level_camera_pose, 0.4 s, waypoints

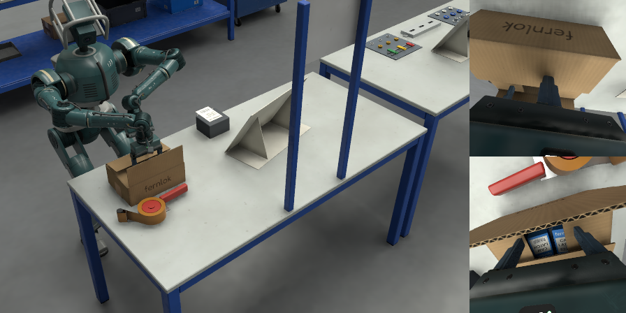R -356 1344 1722, 0 100 1, -82 0 -58, 99. L -376 1336 1808, 24 89 -39, 85 0 52, 0. Base. Camera 1468, 0 60 80, 100 1 0
R411836680500600501418500442099 L406834702524589461585500552000 B500500500

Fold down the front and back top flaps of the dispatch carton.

R410826678500600505406502465060 L407837701524589460585500552000
